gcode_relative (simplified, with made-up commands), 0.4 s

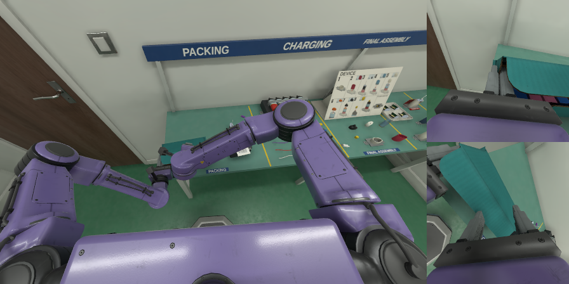R 445 94 167, 65 9 -76, 75 -23 62, 63. L 462 232 96, 97 12 -20, 12 -99 -3, 6. Base. Camera 120 -4 742, 55 -3 -84, -6 -100 0

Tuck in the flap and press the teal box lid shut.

T1 G91 G1 X0.0 Y0.0 Z0.0 A0.0 B0.0 C0.0 S63.6
T2 G91 G1 X-5.6 Y-0.4 Z1.3 A0.0 B-0.2 C0.0 S21.2
